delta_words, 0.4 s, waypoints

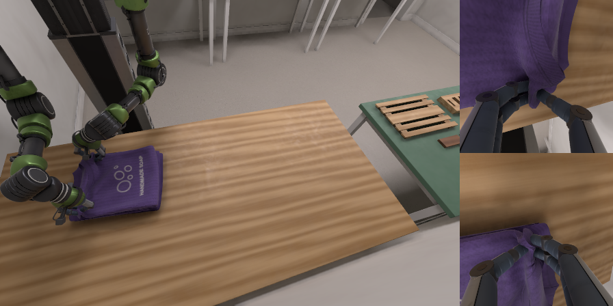R -497 788 226, -29 96 -5, -94 -29 -17, 2, tips 0 -20 142, 12 -1 146, -12 0 145. L -518 788 449, -29 96 -5, -94 -29 -17, 6, tips 0 8 142, 12 -16 144, -12 -14 145. Base. Camera 1663, 6 84 53, 100 -8 0

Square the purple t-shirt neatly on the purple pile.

R right 8 down 7 away 1 tipaway 1 tipright 3 close 2t500525489i500477485m500480488 L right 8 down 7 away 1 tipaway 1 tipright 3 close 6t500477486i500517493m500522490 B500500500
